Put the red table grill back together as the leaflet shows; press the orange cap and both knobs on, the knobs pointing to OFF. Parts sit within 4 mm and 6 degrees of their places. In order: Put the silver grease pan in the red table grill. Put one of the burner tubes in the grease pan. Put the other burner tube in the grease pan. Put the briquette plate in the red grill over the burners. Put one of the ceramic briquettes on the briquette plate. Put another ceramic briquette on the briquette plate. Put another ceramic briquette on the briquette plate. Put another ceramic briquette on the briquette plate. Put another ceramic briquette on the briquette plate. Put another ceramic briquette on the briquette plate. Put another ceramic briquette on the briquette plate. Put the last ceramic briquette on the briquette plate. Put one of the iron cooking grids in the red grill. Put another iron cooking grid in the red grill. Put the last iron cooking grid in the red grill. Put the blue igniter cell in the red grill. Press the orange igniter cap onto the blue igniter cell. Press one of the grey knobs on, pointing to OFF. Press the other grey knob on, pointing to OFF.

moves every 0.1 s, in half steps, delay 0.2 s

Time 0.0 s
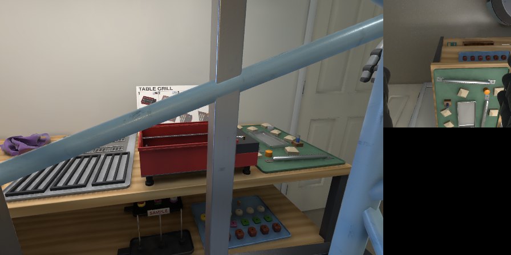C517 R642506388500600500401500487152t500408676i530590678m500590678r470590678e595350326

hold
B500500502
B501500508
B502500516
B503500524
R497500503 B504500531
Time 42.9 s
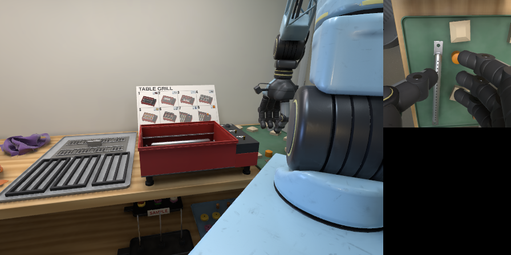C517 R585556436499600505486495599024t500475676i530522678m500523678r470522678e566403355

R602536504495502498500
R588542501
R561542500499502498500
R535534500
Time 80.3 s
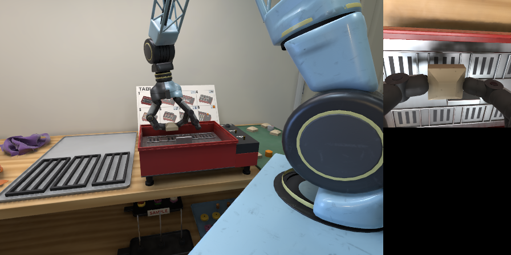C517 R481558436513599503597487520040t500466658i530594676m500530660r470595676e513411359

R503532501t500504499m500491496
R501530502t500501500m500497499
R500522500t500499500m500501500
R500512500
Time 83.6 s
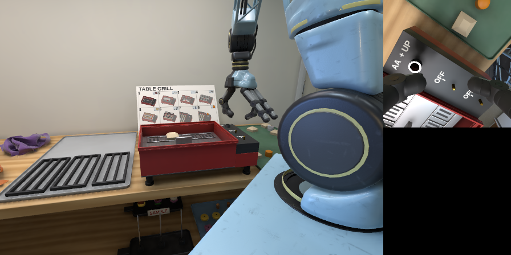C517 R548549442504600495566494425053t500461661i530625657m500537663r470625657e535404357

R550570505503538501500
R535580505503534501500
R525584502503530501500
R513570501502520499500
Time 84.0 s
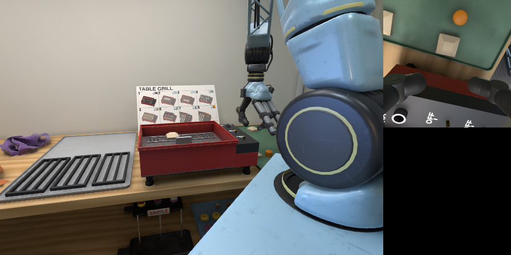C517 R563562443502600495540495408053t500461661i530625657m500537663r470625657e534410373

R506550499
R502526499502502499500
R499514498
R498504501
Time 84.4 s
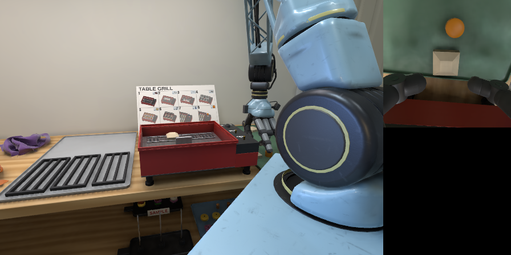C517 R566575443501600496528496404053t500461661i530625657m500537663r470625657e532415382

hold
hold
hold
R500510500
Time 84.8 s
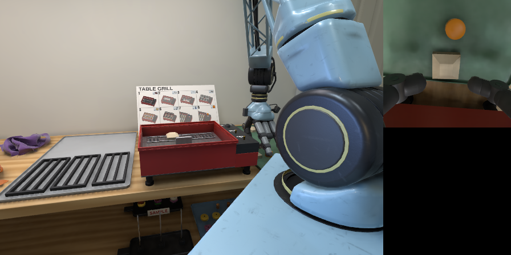C517 R565577443501600496528496404053t500461661i530625657m500537663r470625657e532416383

R500522500
R500540500
R500550500498500501500
R500546500
R500534500t500502497m500498497
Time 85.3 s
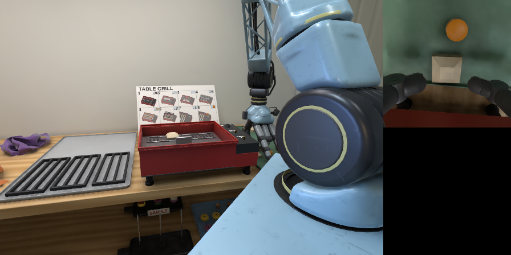C517 R565583443501600496528496404053t500461661i530625657m500537663r470625657e532420389

R500520500t500506497m500494497
R500512500t500509498
Rt500509499m500496499
Rt500497502
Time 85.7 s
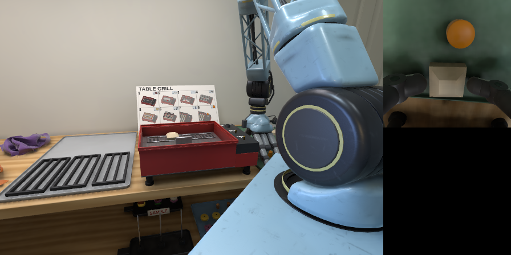C517 R565590444501600495528495404046t500464658i530625657m500533661r470625657e532423394

Rt500498502i500498502m500494498r500496503
Rt500501500i500494505m500490496r500493506
Rt500504499i500491508r500492506
Rt500505497i500492507m500491497r500492506
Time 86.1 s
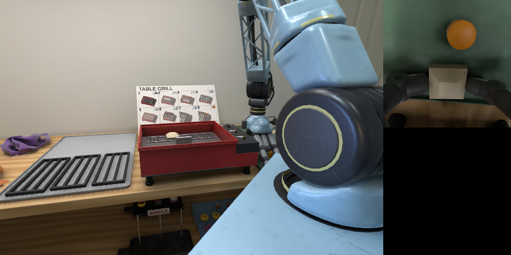C517 R565590443501600495528495404043t500465660i530623658m500531660r470622659e532423394

Rt500506496i500492506m500492498r500492506
Ri500492505r500492505
R500498500t500507497m500490498r500492505
R500492500i500499501r500492505
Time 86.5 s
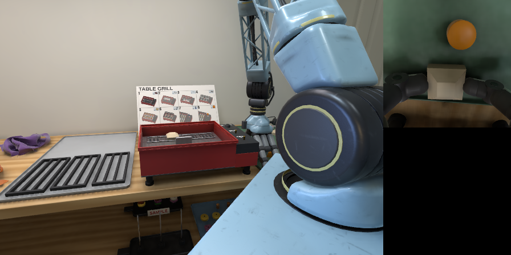C517 R565590443501600495528495404041t500466658i530611668m500530659r470613666e532423394

R500482500m500489497r500492505
R500460500502496499500r500492505e507476466
R499440498500492500500i500501499r500491504e506466449
R494420496500482500500
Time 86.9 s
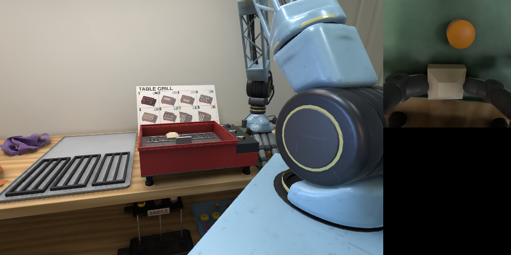C517 R565587443501600495528495404041t500466658i530607671m500530660r470603672e533420390

R489408496498472501500
R487404495497466499500
R483408492497464499500t500508497m500489496r500500501
R474412490497462499500
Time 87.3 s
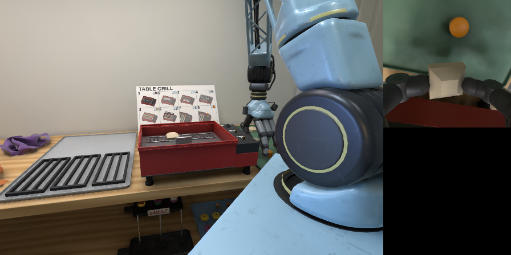C517 R564570443502600496543495410039t500466658i530603673m500528660r470595676e534411374

R467414484497462497500
R454424479497462497500
R441436475497462499500
R432452468497462499500
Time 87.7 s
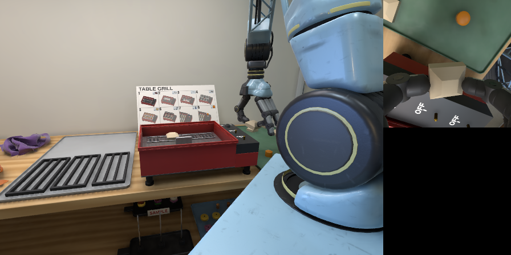C517 R558551440505600495566493425039t500467658i530603674m500529661r470595676e538404357

R423470463497464499500
R416490462497464499500
R414502463499462498500
R416512462499462498500
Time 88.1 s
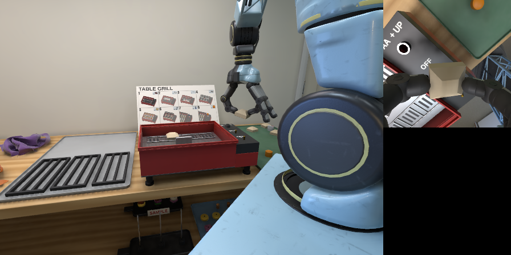C517 R543542433507600495584492446039t500467658i530603674m500529661r470595677e542401345

R416516462497464499500
R414518463497464499500
R414518463499462498500
R417516460500462500500
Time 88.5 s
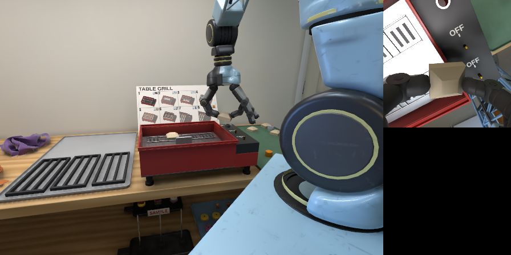C517 R528544426510599497594490468039t500467658i530603674m500529661r470595677e541400342

R418516461500464500500
R416520462499464498500
R416522462499464498500
R418524461500468500500
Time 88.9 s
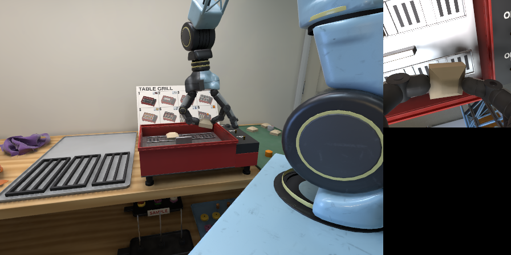C517 R508549417512599500599488498039t500467658i530603674m500529661r470595677e535401341

R424524465500476500500
R442524473498486501500
R462520484
R483514492
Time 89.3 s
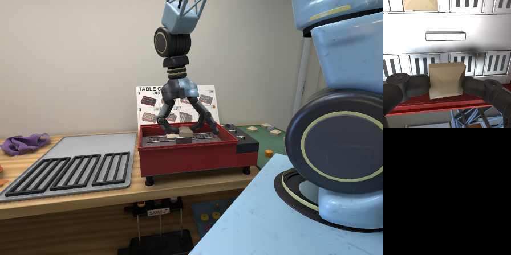C517 R491554410514599503597486520039t500467658i530603674m500529661r470595677e528402342

R492506497501500502500
hold
hold
R503500501
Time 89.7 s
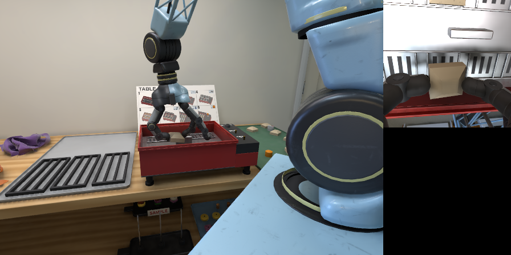C517 R487557408513599503597487521039t500467658i530603674m500529661r470595677e526403343

hold
hold
hold
R497504499500502496500
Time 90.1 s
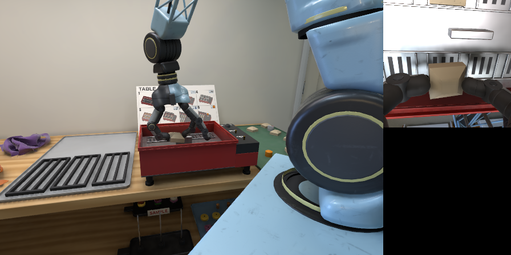C517 R487557408513599503597487520039t500467658i530603674m500529661r470595677e526403343

R497512499500504491500
R497524499501504487500
R498530501501504487500t500505498i500504498m500491496
R498530501t500502500i500501499m500497499
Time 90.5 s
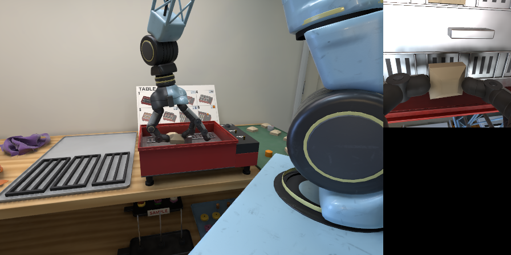C517 R487559408519598502597481518039t500467658i530603674m500529661r470595677e521404345

R500522500501500497500t500499500i500499500m500501500
R502514499i500499501
R500508500t500498500i500496502m500502500
Rt500497500i500504498m500504500r500508496
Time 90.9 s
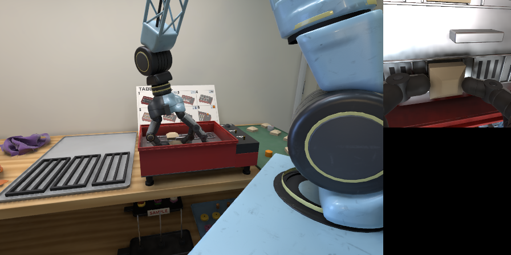C517 R487564408522597503596478518039t500467658i530603673m500529661r470595677e516406347

Rt500497500i500514490m500504500r500517491
Ri500514491m500503499r500517490
Rt500499500i500511492r500513492
Ri500509493r500509493
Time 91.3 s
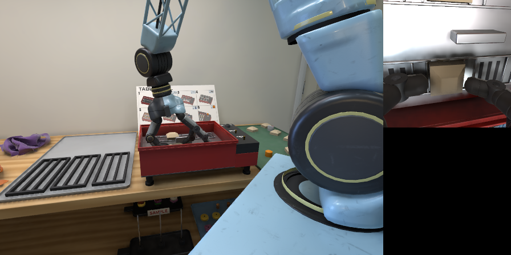C517 R487565408522597503596478518046t500464658i530611668m500533661r470611668e515407347

Rr500507494
Rr500502498
R500490500r500502498
R501478502t500499501i500502498m500501501r500506495
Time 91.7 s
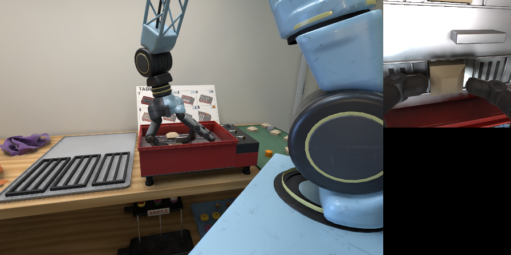C517 R487565408522597503596478518047t500464658i530619662m500534660r470614666e515407347

R506456504i500503497r500509493
R512438512i500504496r500509493
R526432526r500509493
R541440543r500505496
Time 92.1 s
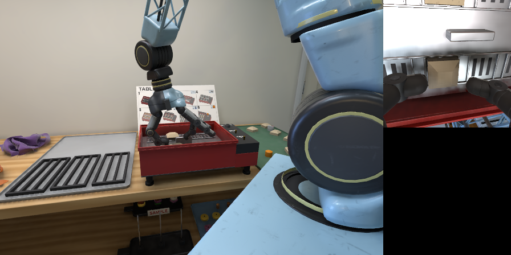C517 R488556409522597503596478518048t500463659i530619662m500535661r470619662e522404344

R555454561499500503500r500503497
R566470572499498503500r500502498
R573486578
R574498581501498502500
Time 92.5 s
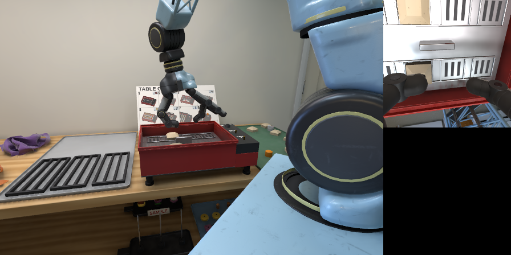C517 R497547419521598503596479518049t500463659i530619662m500535661r470623658e528402343

R574506581501498502500
R577508582501498502500
R576512580501498502500e501512552
R576510580502498504500
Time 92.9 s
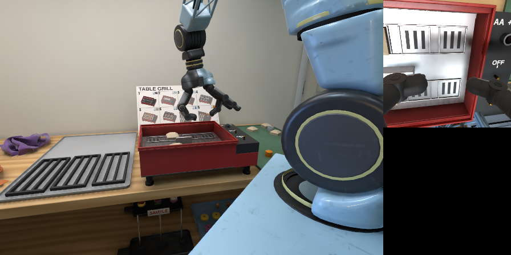C517 R515547438518598502596481520049t500463659i530619662m500535661r470624657e529404352

R576510580
R574510581501498502500
R574512581501498502500
R576510580502498504500
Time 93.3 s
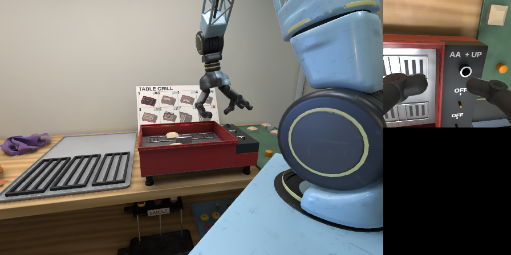C517 R531549455516599502596484521049t500463659i530619662m500535661r470625657e529408364

R575510579
R574510579501498502500
R574510581501498502500
R574510581502498504500
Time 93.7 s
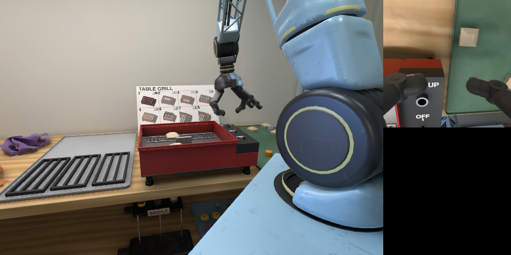C517 R547551472514599502596486523049t500463659i530619662m500535661r470625657e531413378

R576510580
R576510580501498502500e537536565
R574510579502498504500
R576510580502498504500
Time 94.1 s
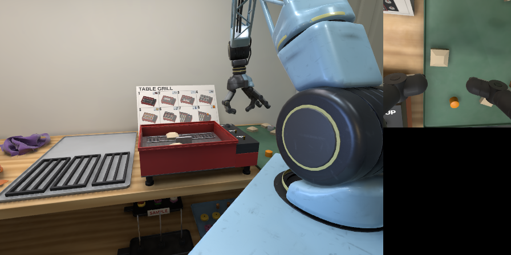C517 R562554490512599501596488524049t500463659i530619662m500535661r470625657e537421393

R574510579
R574512579501498502500
R576510580502498504500
R576510580502498504500
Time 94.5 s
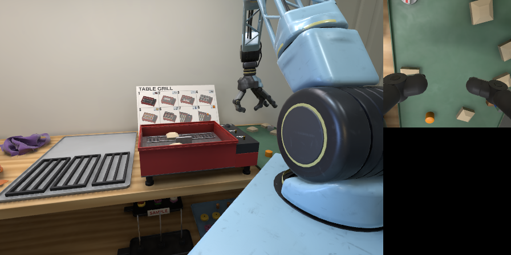C517 R578556507509600501596491526049t500463659i530619662m500535661r470625657e546432407

R574510581
R574512579501498502500
R574514579502498504500
R574518579502498504500
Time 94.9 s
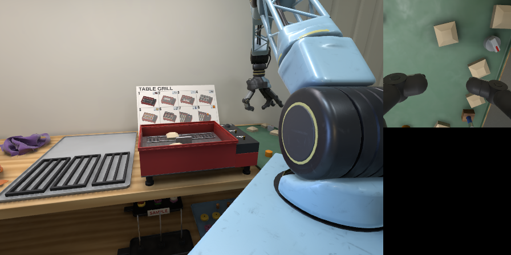C517 R594558524507600501596493527049t500463659i530619662m500535661r470625657e556446421

R569524575
R565534570501498502500
R557546562
R549558553503500501500
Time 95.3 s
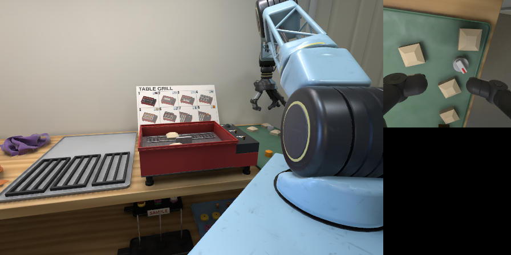C517 R609563540505600500596495529049t500463659i530619662m500535661r470625657e569467433

R530556535
R513546516
R502526506
R501514502
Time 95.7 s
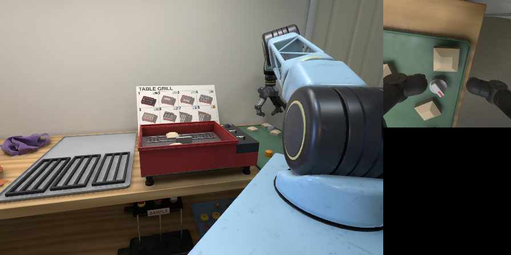C517 R616575548504600500596496529049t500463659i530619662m500535661r470625657e577485439

hold
hold
hold
hold
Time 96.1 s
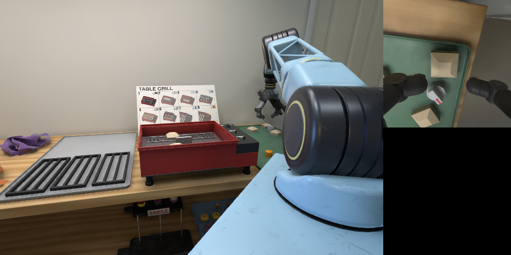C517 R616577548504600501596496529049t500463659i530619662m500535661r470625657e577486439

R497510499
R497524499
R496536500
R496542502
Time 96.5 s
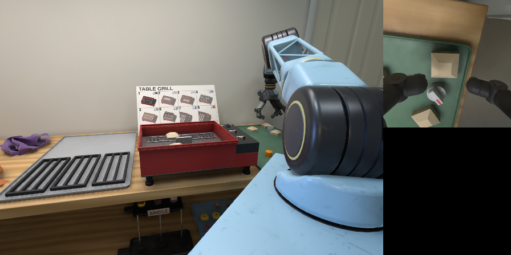C517 R616579548504600501596495529049t500463659i530619662m500535661r470625657e577486439

R497536499
R497530499
R495520498
R489516496
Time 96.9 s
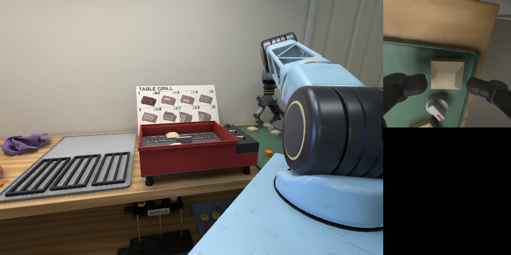C517 R616587548504600501596495529049t500463659i530619662m500535661r470625657e576490440

R488508497
R488500497
hold
R499502498
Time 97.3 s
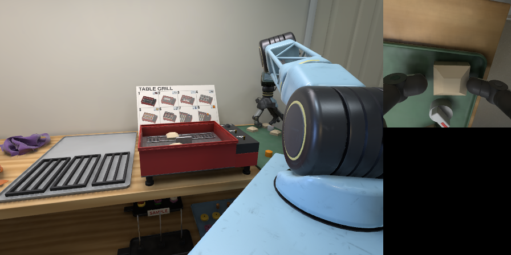C517 R613589547505600501596495529049t500463659i530619662m500535661r470625657e575488440

R504508500
R508512503t500501499i500506495m500499499
R505510502t500505499m500495499
hold
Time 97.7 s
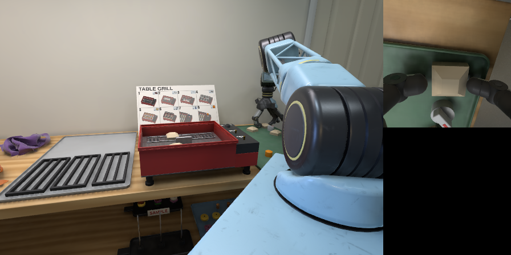C517 R614590547505600501596495529048t500463659i530620661m500535661r470625657e575490441

Rm500495500
R500498500t500498500i500501499m500498499
Rt500500499i500498501m500494497r500496504
Rt500504499i500494505m500491496r500493506
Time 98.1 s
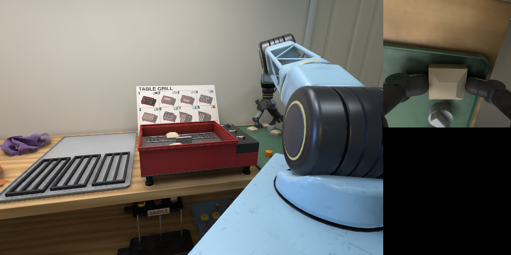C517 R614591547504600501596495529043t500465658i530624658m500532661r470625657e575490441

Ri500491507m500491497r500493506
Rt500506498i500493505r500492506
Rt500506497i500495503r500492506
Rt500508497i500499501m500490497r500492506
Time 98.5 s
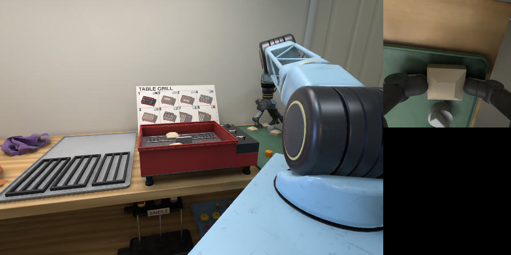C517 R614591547504600501596495529041t500465658i530610669m500530659r470617664e575490441

Rr500492505
Ri500503498r500492505
Ri500501499r500493504
Rr500493504
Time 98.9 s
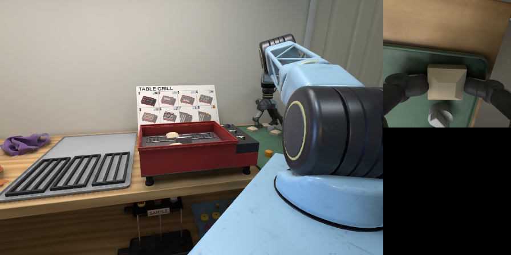C517 R614591547504600501596495529041t500466658i530607671m500530660r470608670e575490441

hold
hold
R499490498r500497501
R499478498
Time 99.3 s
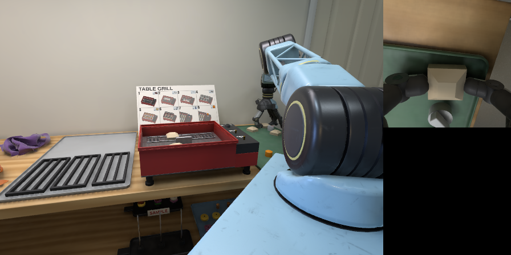C517 R614591547504600501596495529041t500466658i530603673m500530660r470600674e575490441

R493458490500496500500r500497501
R485444480500492500500r500496501
R468438461500480500500e459408472
R456442443500468500500e433394466
